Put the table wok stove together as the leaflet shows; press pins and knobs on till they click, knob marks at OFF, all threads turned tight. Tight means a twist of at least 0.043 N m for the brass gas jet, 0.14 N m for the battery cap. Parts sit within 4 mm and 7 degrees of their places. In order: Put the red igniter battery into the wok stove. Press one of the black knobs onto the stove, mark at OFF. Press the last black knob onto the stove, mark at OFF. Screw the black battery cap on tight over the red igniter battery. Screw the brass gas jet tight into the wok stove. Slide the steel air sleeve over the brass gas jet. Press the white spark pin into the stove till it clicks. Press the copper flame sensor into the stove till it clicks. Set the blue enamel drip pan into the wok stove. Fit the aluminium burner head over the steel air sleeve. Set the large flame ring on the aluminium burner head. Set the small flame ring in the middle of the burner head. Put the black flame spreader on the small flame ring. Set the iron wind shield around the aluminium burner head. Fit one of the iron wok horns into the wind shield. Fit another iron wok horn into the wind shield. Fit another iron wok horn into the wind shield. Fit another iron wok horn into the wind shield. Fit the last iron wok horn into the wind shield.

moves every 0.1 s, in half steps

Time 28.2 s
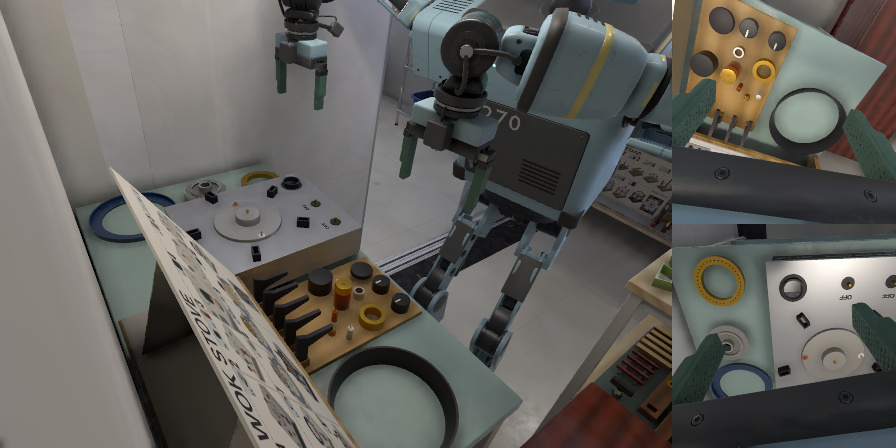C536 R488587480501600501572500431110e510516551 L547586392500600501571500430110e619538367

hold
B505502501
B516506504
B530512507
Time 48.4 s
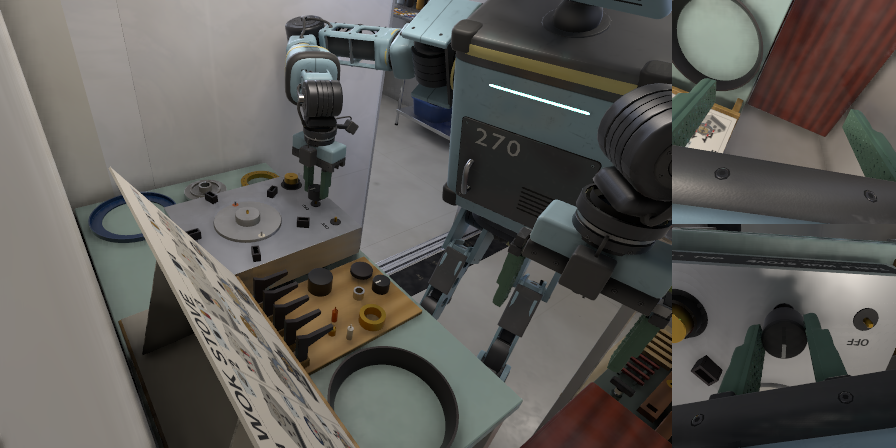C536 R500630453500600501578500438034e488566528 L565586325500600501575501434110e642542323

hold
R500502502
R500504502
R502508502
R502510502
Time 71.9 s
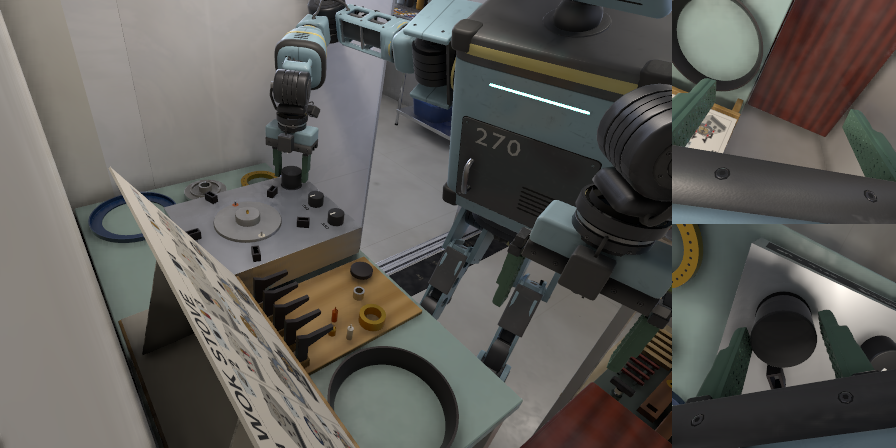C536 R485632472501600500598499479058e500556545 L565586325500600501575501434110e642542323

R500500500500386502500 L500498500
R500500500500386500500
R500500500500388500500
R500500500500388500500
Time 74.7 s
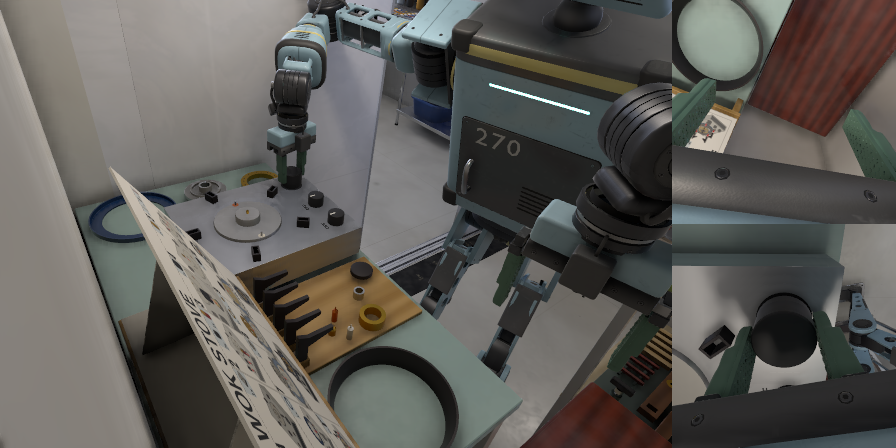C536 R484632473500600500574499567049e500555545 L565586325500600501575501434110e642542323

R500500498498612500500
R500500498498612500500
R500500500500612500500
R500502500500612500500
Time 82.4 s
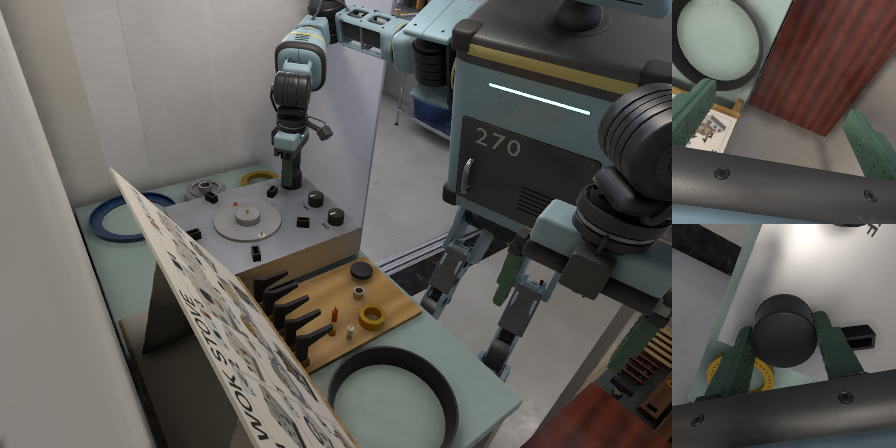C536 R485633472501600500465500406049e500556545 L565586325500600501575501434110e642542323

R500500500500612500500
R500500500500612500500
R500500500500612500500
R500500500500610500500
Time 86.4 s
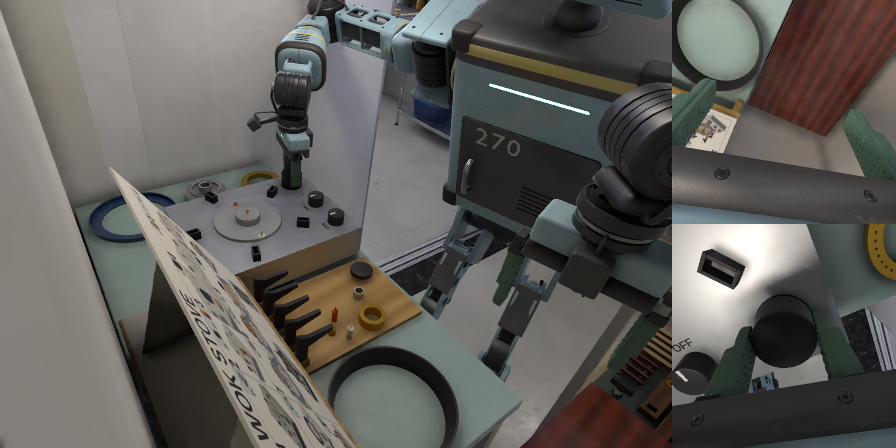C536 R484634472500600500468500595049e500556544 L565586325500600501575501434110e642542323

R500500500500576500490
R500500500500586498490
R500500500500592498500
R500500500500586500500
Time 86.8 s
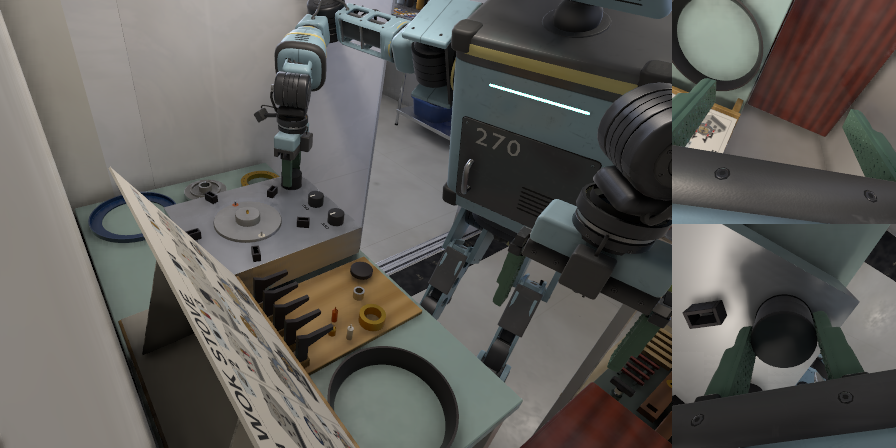C536 R484634472500600500524500597049e500555544 L565586325500600501575501434110e642542323

R500500500500578500500
R500500500500574500500
R500500500500574500500
R500500500498574500500e502508500
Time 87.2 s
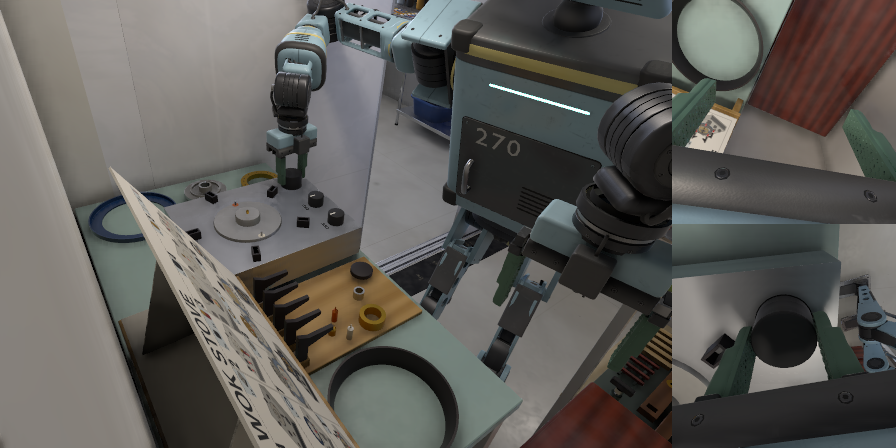C536 R485634473500600500578499562049e500555544 L565586325500600501575501434110e642542323

R500500500498572500500
R500500500498572500500
R500500500500574500500
R500500500500574500500
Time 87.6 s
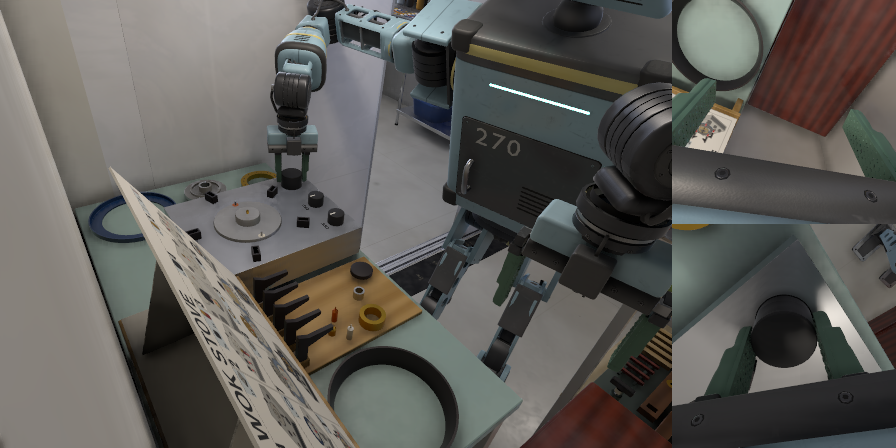C536 R485634473500600500599500512049e500556544 L565586325500600501575501434110e642542323

R500500500498570500500
R500500500500482500500
hold
hold
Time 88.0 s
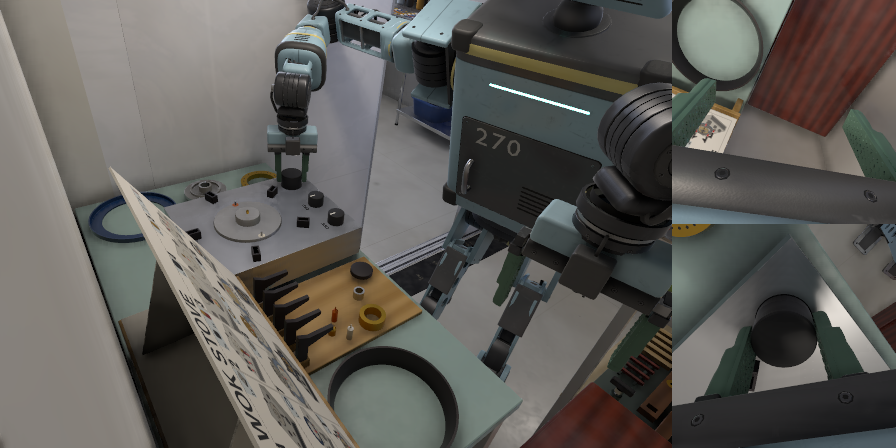C536 R485634472501600500599499513049e500556544 L565586325500600501575501434110e642542323

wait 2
R500500500502498500510
hold
R500500500500498500500
hold
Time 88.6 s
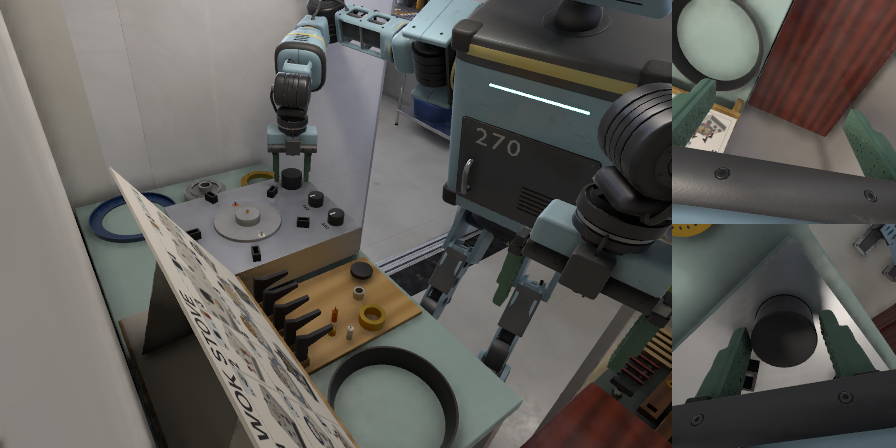C536 R484634472501600500599499513059e500556544 L565586325500600501575501434110e642542323

R500494500
R500478500
R504466491500498500500
R512466459500492500500
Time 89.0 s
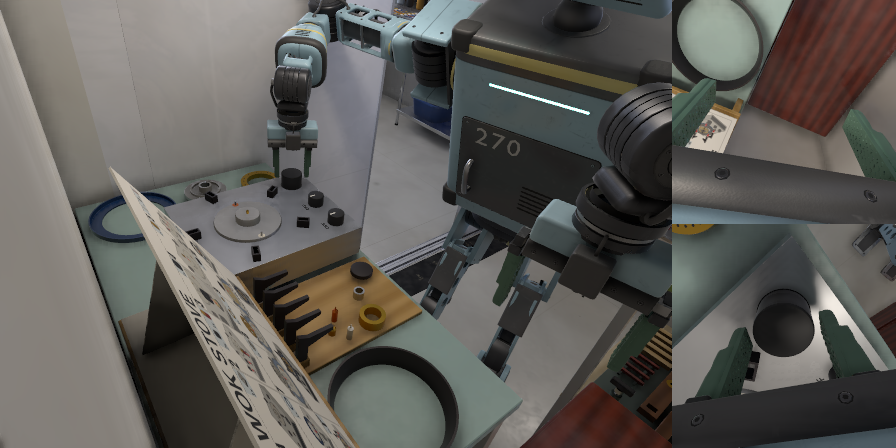C536 R485630472501600500599499514059e500555545 L565586325500600501575501434110e642542323

R520476426500476500500
R527492399500446500500
R532504384500422500500
R533508378500410500500e435552378
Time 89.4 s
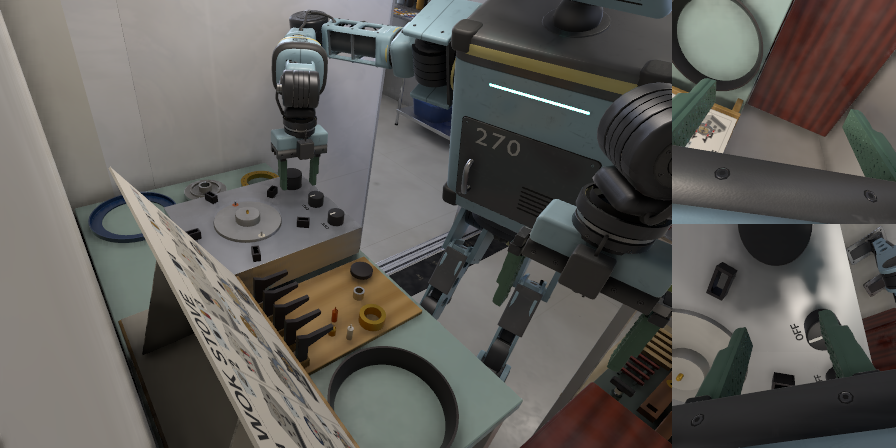C536 R490627455501600500591499542059e488565528 L565586325500600501575501434110e642542323

R533508380500408500500
R532508382500408502500
R534510382500408500500
R534510382500408500500
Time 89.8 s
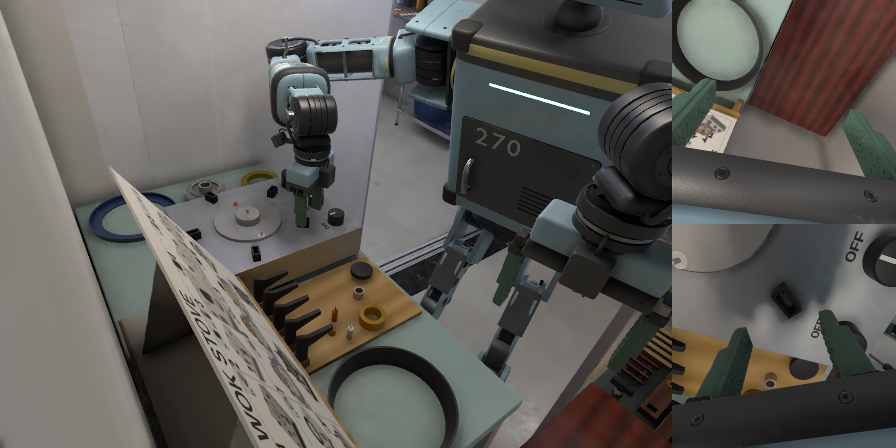C536 R498629425500600501534499594059e479574499 L565586325500600501575501434110e642542323

R534510382500406500500
R534508382498406500500e505510377
R532508382498408500500e512502380
R532508382498410500500e522500380
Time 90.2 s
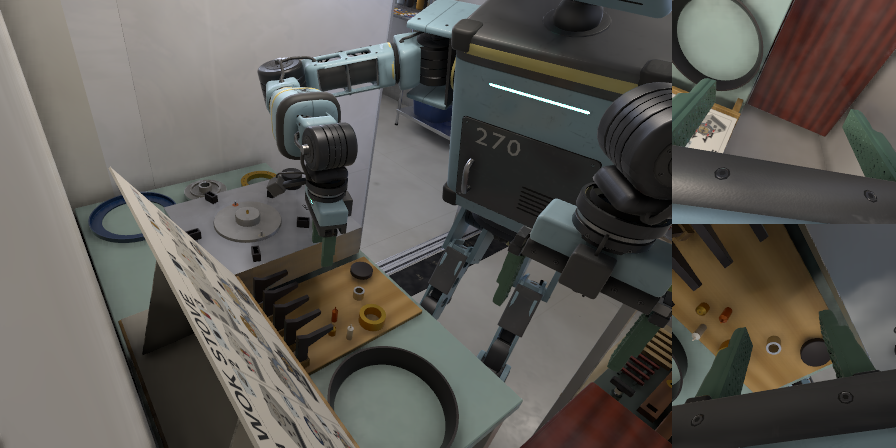C536 R506631399501600501464499593059e479577471 L565586325500600501575501434110e642542323

R532512386500420500500
R527512399498446500500
R522516425498472500500
R509526461
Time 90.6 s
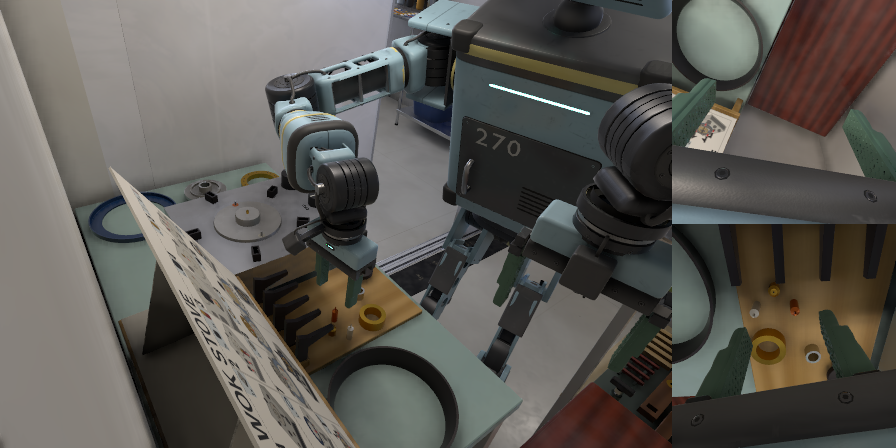C536 R512634378501600502428499569059e487578450 L565586325500600501575501434110e642542323

R500530490
R498520502
hold
hold
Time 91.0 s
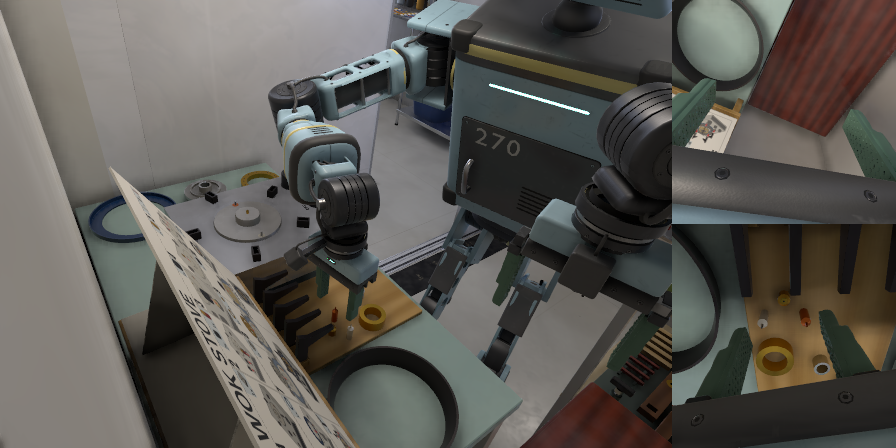C536 R512638376501600501428500569059e488580449 L565586325500600501575501434110e642542323

R498504500498500500467
R496510499
R494512499
R496514499500502502500
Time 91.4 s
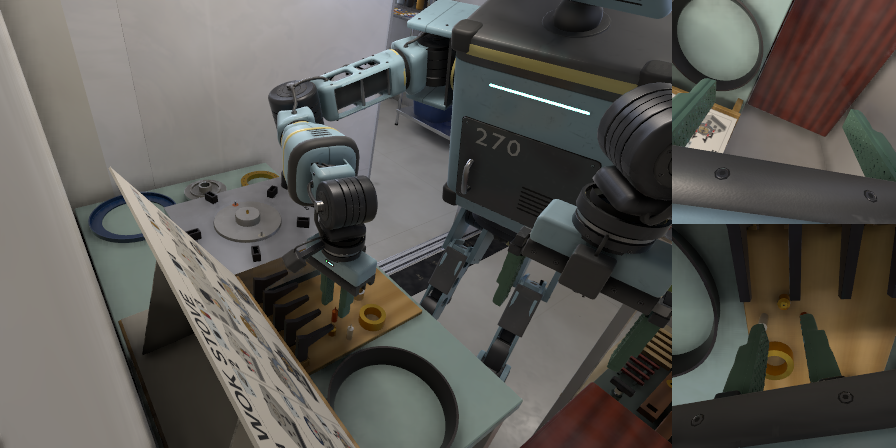C536 R511640376501600500428500569026e488581449 L565586325500600501575501434110e642542323

R498528500
R500544498
R500550500
R500550500
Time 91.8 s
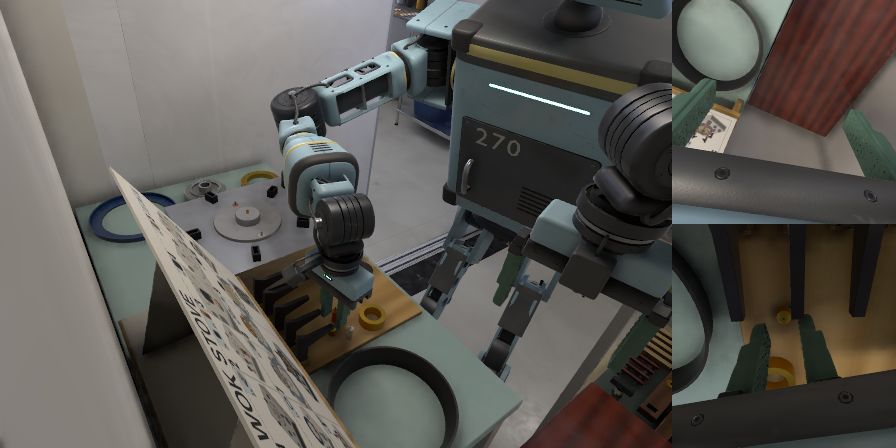C536 R511648376500600500428500570026e489585449 L565586325500600501575501434110e642542323

R500542500
R500530500
R500516500
hold
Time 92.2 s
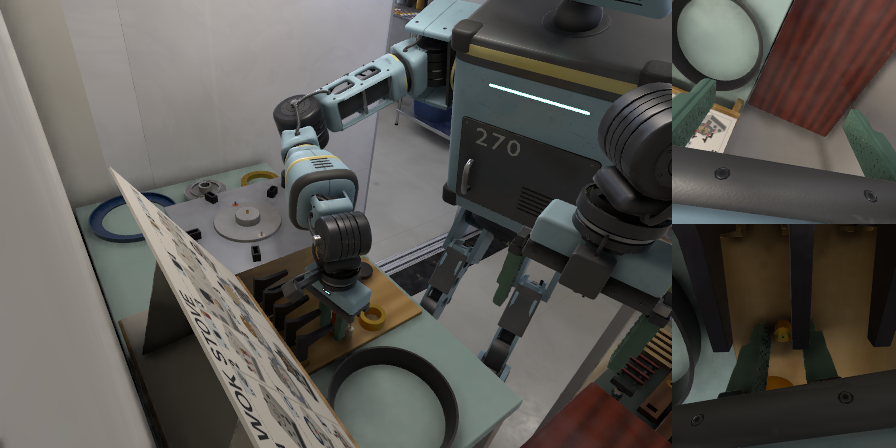C536 R511655376500600500428500570026e490588449 L565586325500600501575501434110e642542323

hold
hold
R500500500498500500474
hold
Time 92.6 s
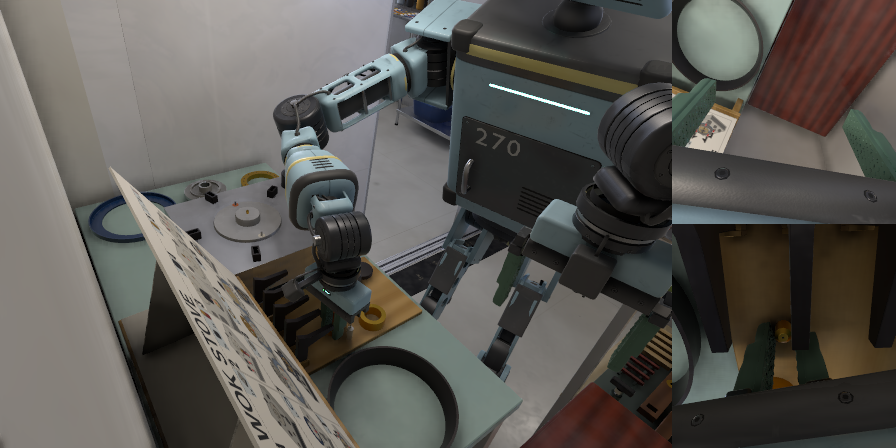C536 R511655376500600499428500570013e490588450 L565586325500600501575501434110e642542323

hold
hold
R500482500
R500452500
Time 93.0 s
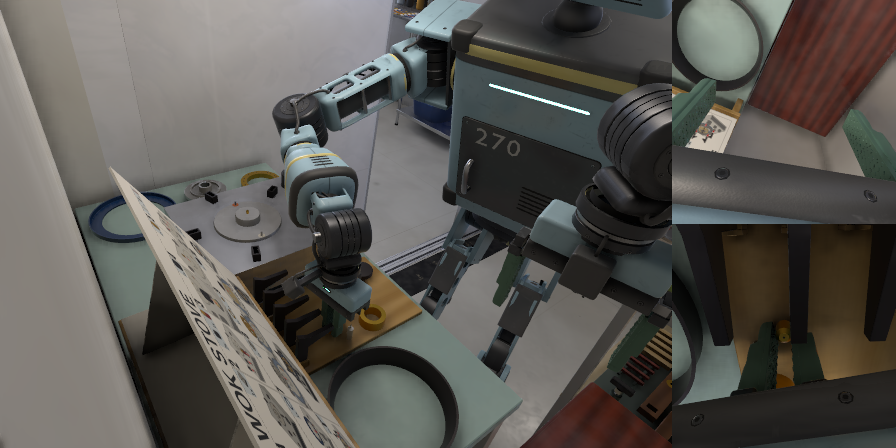C536 R511652376500600499428501570013e490588450 L565586325500600501575501434110e642542323

R492422509500498500500e480456508
R476404528502496500500
R455410555502492500500
R436436580502484498500
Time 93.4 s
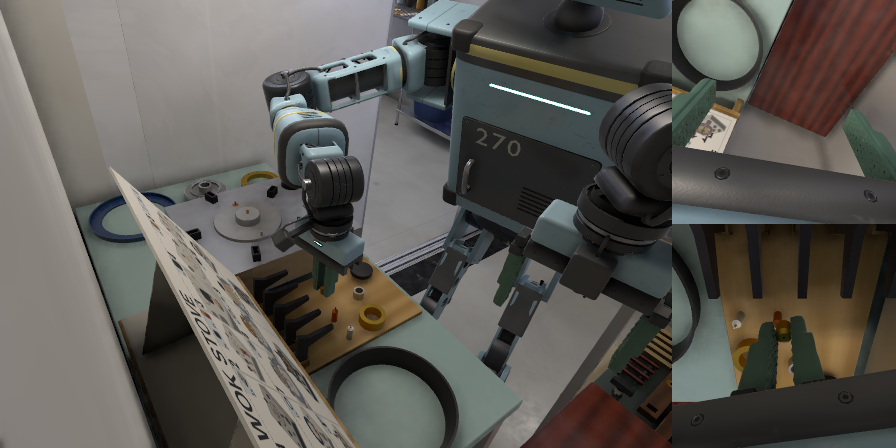C536 R504633384500600499425500566013e484578456 L565586325500600501575501434110e642542323

R421460595500480498500
R416474600500480500500
R418480601502480500500
R418480601502480500500e490472608
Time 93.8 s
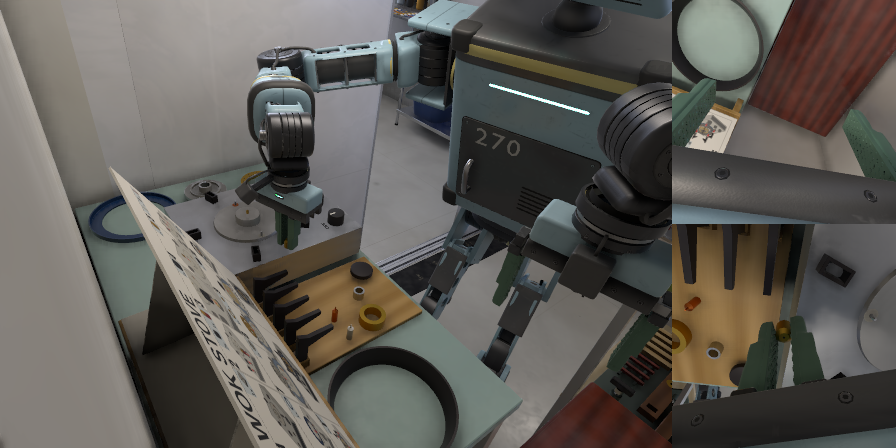C536 R486628406500600500415500553013e477573480 L565586325500600501575501434110e642542323

R416480602502482500500
R418480603500482500500
R425486594500484500500
R437490578500490500500
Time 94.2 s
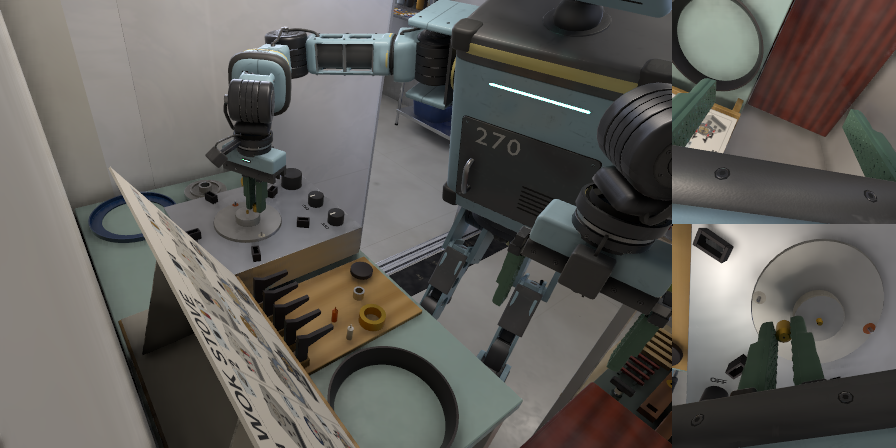C536 R469624427500600499409501542013e478568502 L565586325500600501575501434110e642542323

R456502551502494500500
R480522521
R497526504
R500514498
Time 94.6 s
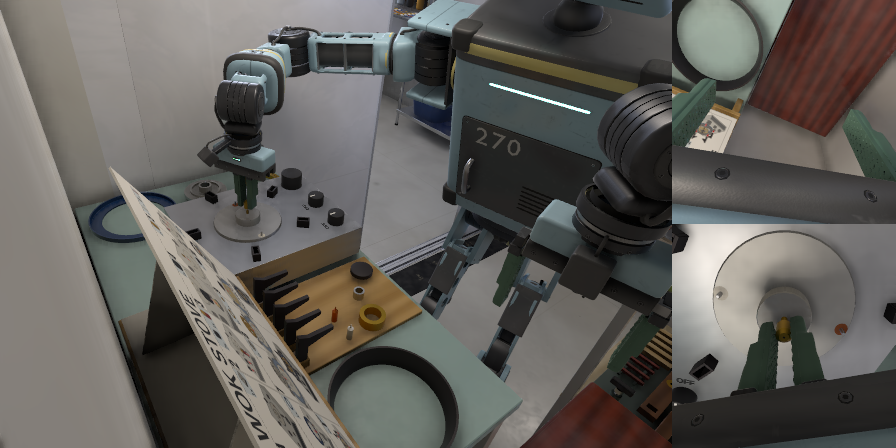C536 R465627432500600500409500540013e479568508 L565586325500600501575501434110e642542323

hold
hold
hold
R500502500
R500504502
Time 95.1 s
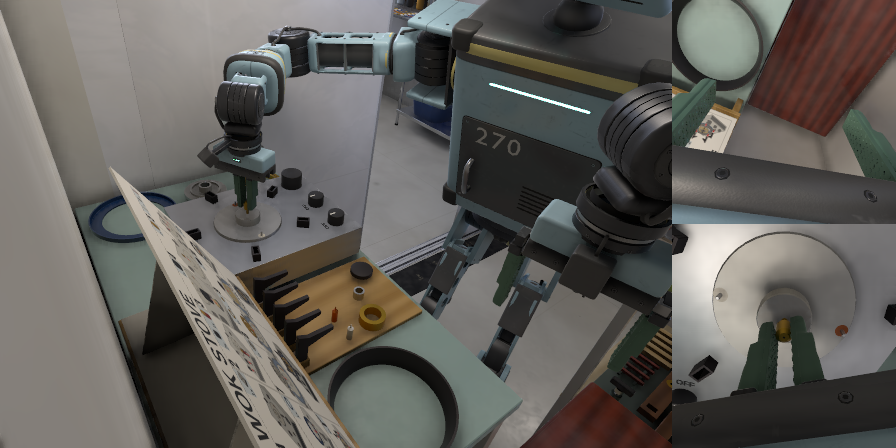C536 R465628432500600500409500540013e479568507 L565586325500600501575501434110e642542323

R502506502
R502510500
R500512500
R500512500
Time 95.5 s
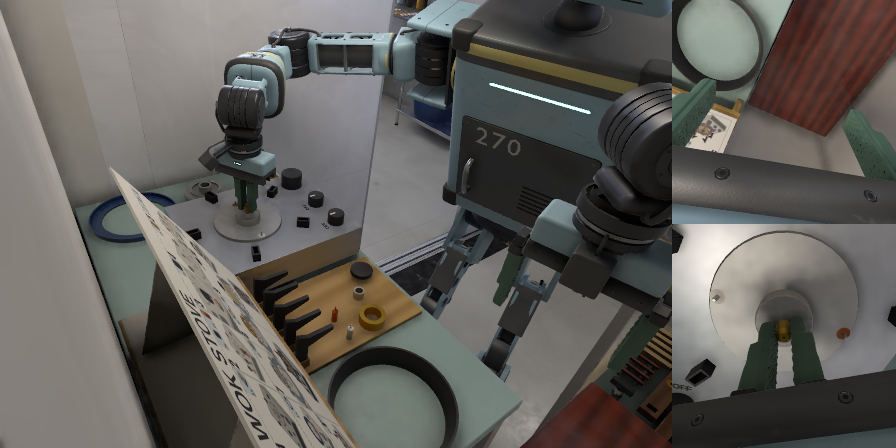C536 R465630432500600500409500541013e480569508 L565586325500600501575501434110e642542323

R500512500
hold
hold
R500500500
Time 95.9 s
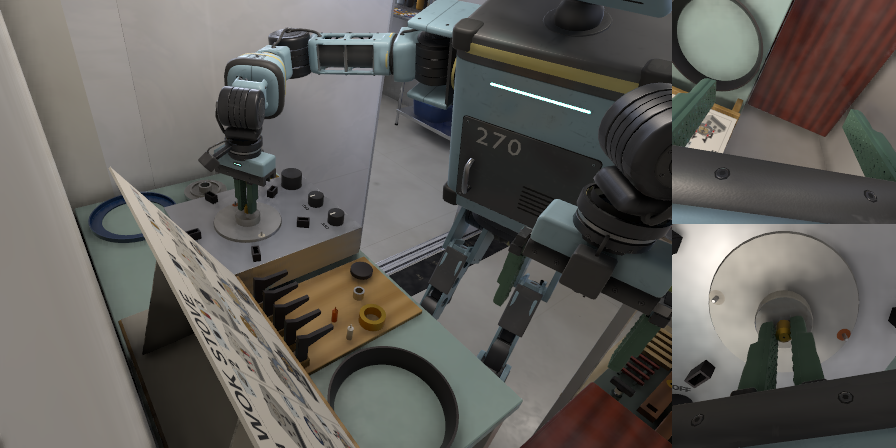C536 R465630432500600500409500541013e480569507 L565586325500600501575501434110e642542323

hold
hold
hold
hold
hold
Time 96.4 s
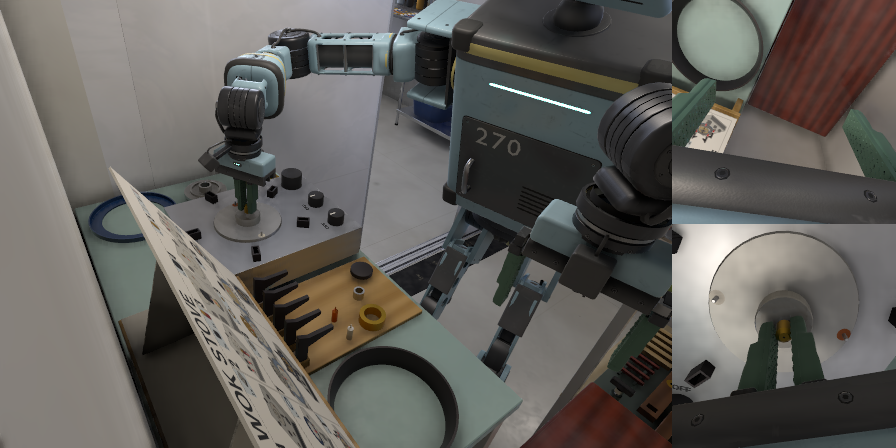C536 R465630432500600500409500541013e480569507 L565586325500600501575501434110e642542323

R500500500500538500500
R500500500500578500500
R502500500500598500500
R502500500500606500500
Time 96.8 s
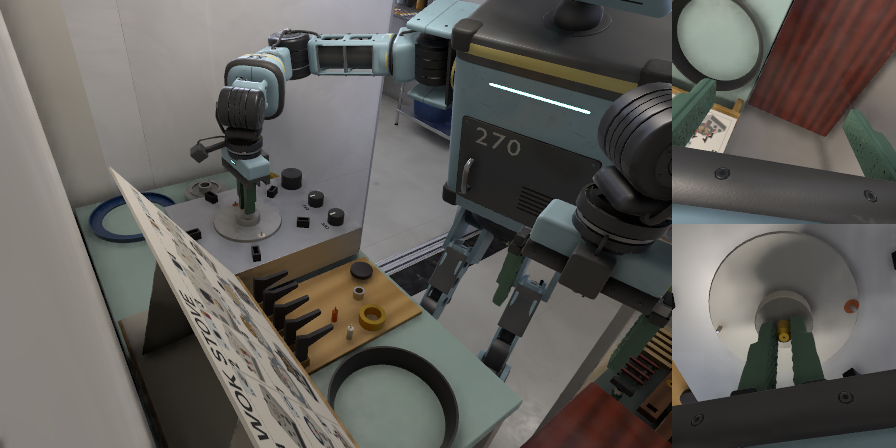C536 R465630432500600500446500584013e480570507 L565586325500600501575501434110e642542323

R502500500500610500500
R502500500500612500500e499498496
R502500500500612498500
R502500500500612498500
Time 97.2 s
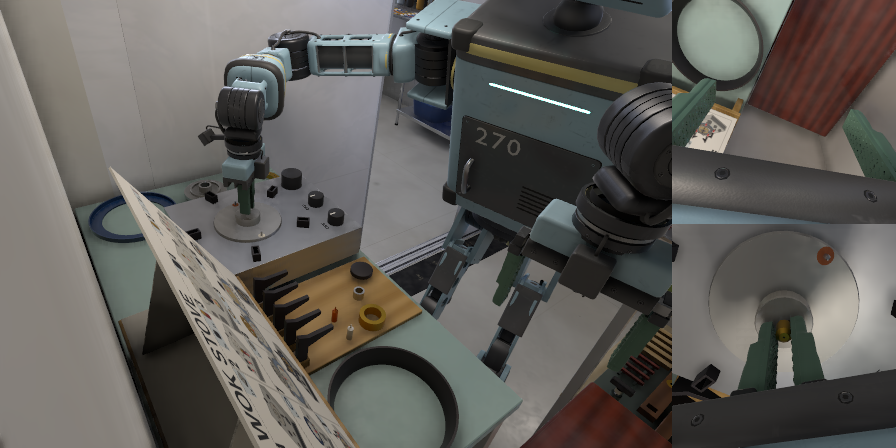C536 R465630432500600501528499596013e480570507 L565586325500600501575501434110e642542323

R500500500500614500500
R500500500500616500500
R500500498500618500500e499498496
R500500498500618500500
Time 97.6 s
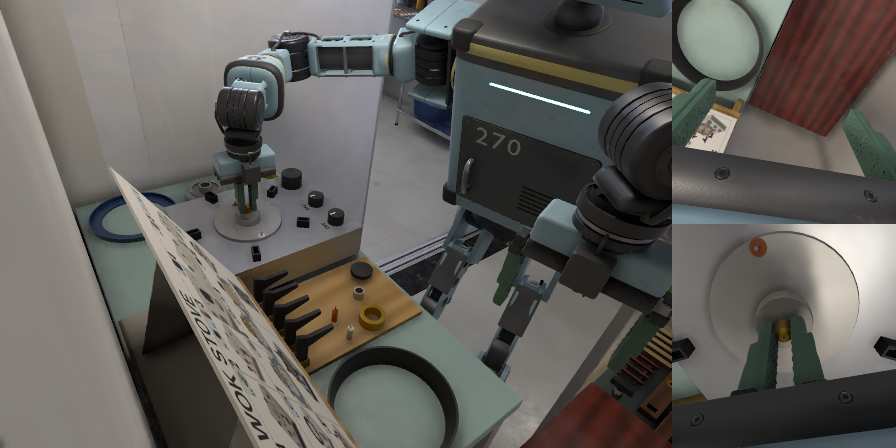C536 R465630432500600501592499539013e480571507 L565586325500600501575501434110e642542323

R500500498500616500500
R500500500500614500500
R500500500498614500500
R500500500498612500500e500498502
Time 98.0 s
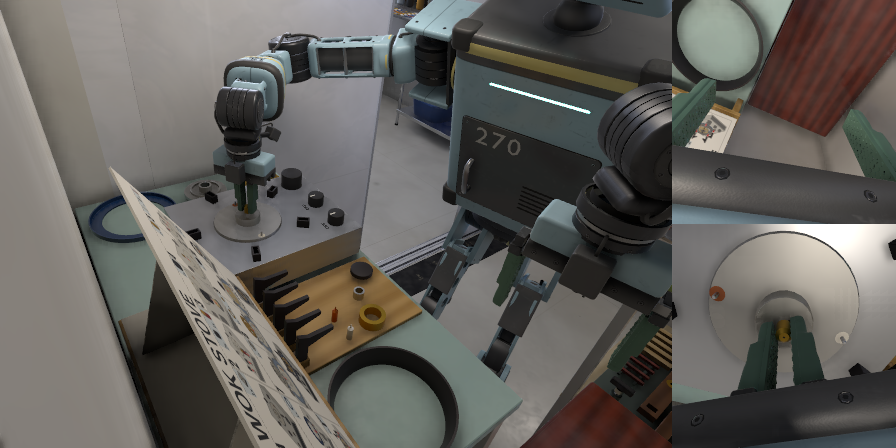C536 R465630432501600500589499455013e480572507 L565586325500600501575501434110e642542323

R500500500500612500500
R500500500500612500500
R500500500498612500500
R500500500498612500500
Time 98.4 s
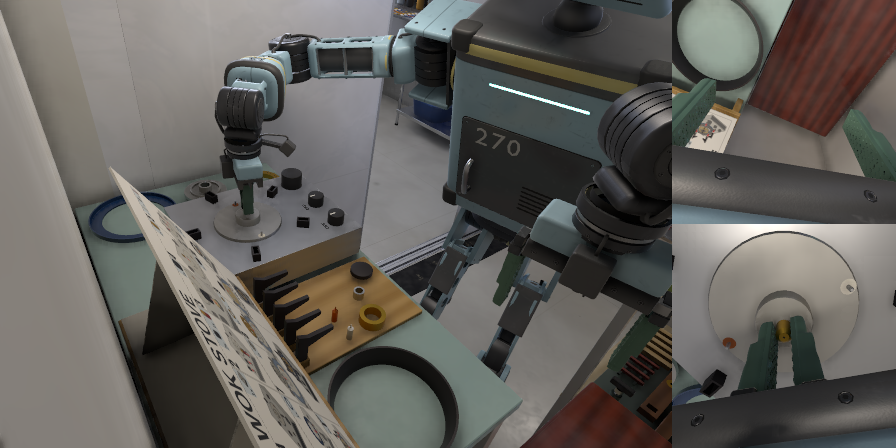C536 R465630432501600500525500403013e480572508 L565586325500600501575501434110e642542323

R500500500500612500500e500498500
R500500500500614500500
R500500500498614500500
R500500500498612500500
